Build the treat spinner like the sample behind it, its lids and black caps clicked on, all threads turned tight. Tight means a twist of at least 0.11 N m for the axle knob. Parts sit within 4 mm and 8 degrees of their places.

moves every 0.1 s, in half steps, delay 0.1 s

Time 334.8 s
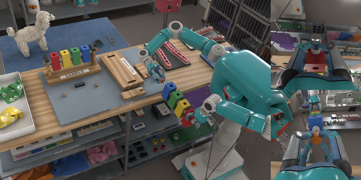C543 R556766558551516416438575477023t500483622i518500623m500519622r482500622e580734649 L598778488485596525476521405036t500509621i510500623m500460623r461500622e659712428

R503498500537512437500t500512494i482500491m501483492r517500492 Lt502478485i463508466m508542477r543504476
R504496499552516415500t500511494i483500492m501484493r515500492e499482493 Lt502478485i463508466m508542477r543504476
R504496499555516409500t500510495i484500493m501485494r514500493 Lt502478485i463508466m508542477r543504476
R504496499557518408500i485500493m501486494 Lt502478485i463508466m508542477r543504476
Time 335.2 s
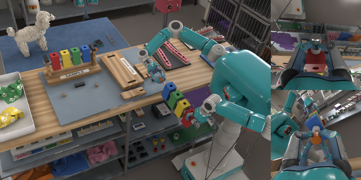C543 R556766558552516416488599511023t500483623i519500623m500519623r482500622e580731647 L598778488485596525476521405036t500509621i510500623m500460623r461500622e659712428

R504498499558518407500t500510495i486500493m501487494r513500494e499480490 Lt502478485i463508466m508542477r543504476
R504496499555518406500m501487494 Lt502478485i463508466m508542477r543504476
R504496499557518408500t500509496i486500494m501487495 Lt502478485i463508466m508542477r543504476
R504496499557516408500i487500494m501487495r512500495e498482489 Lt502478485i463508466m508542477r543504476
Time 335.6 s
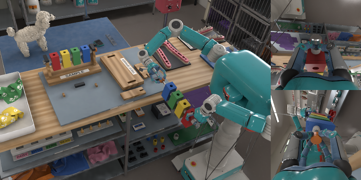C543 R556766558552516416555569547023t500483623i519500623m500519623r482500623e580728646 L598778488485596525476521405036t500509621i510500623m500460623r461500622e659712428

R506498500555516406500m502488495 Lt502478485i463508466m508542477r543504476
R504498499557518408500m502487495 Lt502478485i463508466m508542477r543504476
R504498499558518407500m502487494e499478487 Lt502478485i463508466m508542477r543504476
R504496499558518407500m502488494 Lt502478485i463508466m508542477r543504476
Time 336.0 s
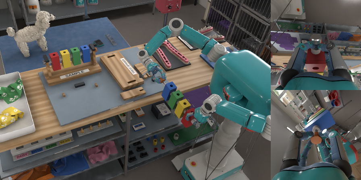C543 R556766558552516416586495551024t500483623i519500623m500519623r482500623e579724643 L598778488485596525476521405036t500509621i510500623m500460623r461500622e659712428

R504496499557516408500m502488494 Lt502478485i463508466m508542477r543504476
R504498499555518406500m502488495 Lt502478485i463508466m508542477r543504476
R504496499555518406500m502488495e500500500 Lt502478485i463508466m508542477r543504476
R504496499557516408500m502488495 Lt502478485i463508466m508542477r543504476
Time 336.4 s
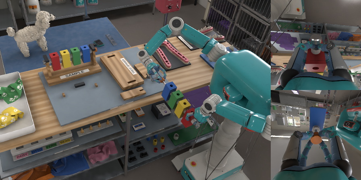C543 R556766558551516416561424523024t500483623i519500623m500519623r482500623e579722642 L598778488485596525476521405036t500509621i510500623m500460622r461500622e659712428

R504498499558516407500m502488495e499502499 Lt502478485i463508466m508542477r543504476
R504496499558516407500m502488495 Lt502478485i463508466m508542477r543504476
R504496499555518406500i487501494m502488495r512501494e500500500 Lt502478485i463508466m508542477r543504476
R504496499555518406500i487501494m502488495r512501494e500506503 Lt502478485i463508466m508542477r543504476
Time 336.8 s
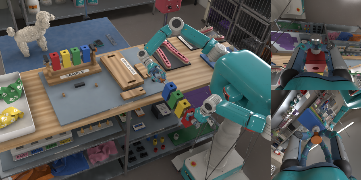C543 R556766558552516416505401484024t500483623i519500623m500519623r482500623e579721641 L598778488485596525476521405036t500509621i510500623m500460622r461500622e659712428

R504498499557516408500i487501494m502488495r512501494 Lt502478485i463508466m508542477r543504476
R504496499557516408500i487501494m502488495r512501495e499500499 Lt502478485i463508466m508542477r543504476
R504496499557518408500i487501494m502488495r512501495 Lt502478485i463508466m508542477r543504476
R506498500557518408500i487501494m502488495r512501495e500500500 Lt502478485i463508466m508542477r543504476
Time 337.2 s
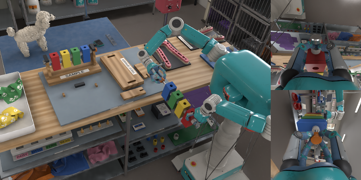C543 R556766558552516416435444449024t500483623i519500623m500519623r482500623e579721642 L598778488485596525476521405036t500509621i510500623m500460623r461500622e659712428

R504496499555518406500i487501494m502488495r512501495 Lt502478485i463508466m508542477r543504476
R504498499555518406500i487501494m502488495r512501495 Lt502478485i463508466m508542477r543504476
R504496499555516406500i487501494m502488495r512501494 Lt502478485i463508466m508542477r543504476
R504496499542512430500i487501494m502488495r512501494 Lt502478485i463508466m508542477r543504476
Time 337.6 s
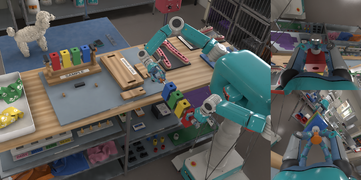C543 R556766558552516416415523452024t500483623i519500623m500519623r482500623e579719640 L598778488485596525476521405036t500509621i510500623m500460623r461500622e659712428

R503496497520506468500i487501494m502488495r512501495 Lt502478485i463508466m508542477r543504476
Ri487501494m502488495r512501495 Lt502478485i463508466m508542477r543504476
Ri487501494m502488495r512501495 Lt502478485i463508466m508542477r543504476
Rt500508496i488501494m502488495r511501495 Lt502478485i463508466m508542477r543504476
R504498499497498506500t500504498i494500498m501494498r506500498 Lt502478485i463508466m508542477r543504476
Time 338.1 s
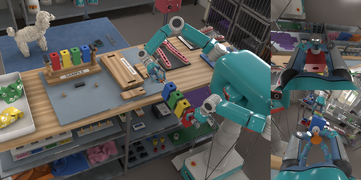C543 R556766558552516416418539457024t500483623i519500623m500519623r482500622e579719639 L598778488485596525476521405036t500509621i510500623m500460623r461500622e659712428

R504498499492498512500t500499500i500500501m500500501r500500501 Lt502478485i463508466m508542477r543504476
R504498499480494532500t500499500i501500500m500502500r498500500e499504501 Lt502478485i463508466m508542477r543504476
R504498499463488561500t500498500i502500500m500503500r497500500 Lt502478485i463508466m508542477r543504476
R504496499449484581500t500497500i504500499m500504499r496500499 Lt502478485i463508466m508542477r543504476
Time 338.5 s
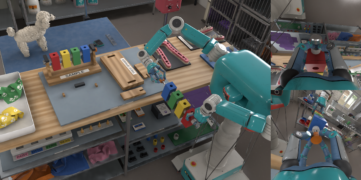C543 R556766558552516416415520451027t500481623i520500623m500521623r480500623e579720640 L598778488484596525476521405036t500509621i510500623m500460623r461500622e659712428

R504496502443482592500t500494500i505500500m500505500r495500500 L501494501t502478485i463508466m508542477r543504476
R503498503443482595500e502518514 Lt502478485i463508466m508542477r543504476
R501498501442482596500m500501500 Lt502478485i463508466m508542477r543504476
R501496501440482598500 Lt502478485i463508466m508542477r543504476
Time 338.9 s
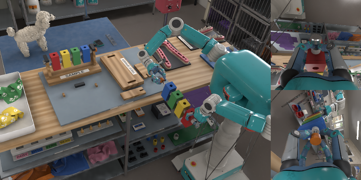C543 R556766558552516416435443449037t500475623i525500623m500526623r475500623e579724643 L598778488484596525476521405036t500509621i510500623m500460623r461500622e659712428

R501496501442482596500e502516511 Lt502478485i463508466m508542477r543504476
R504498502440482595500 Lt502478485i463508466m508542477r543504476
R504498502440482595500 Lt502478485i463508466m508542477r543504476
R501496501442482596500e501512507 Lt502478485i463508466m508543477r543504476
